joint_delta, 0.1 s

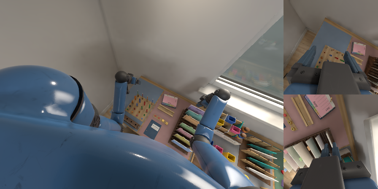R joints 7 23 90 8 -105 -76, 589 -251 994, 14 12 -98, 94 -33 10, 14. L joints 16 2 129 9 -97 -3, 510 300 1084, 57 0 -82, 13 -99 9, 94. Torso joints 785. Base. Camera 92 29 1695, 47 22 -86, 43 -90 0

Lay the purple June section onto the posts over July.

R503536439440466396500 B500500500
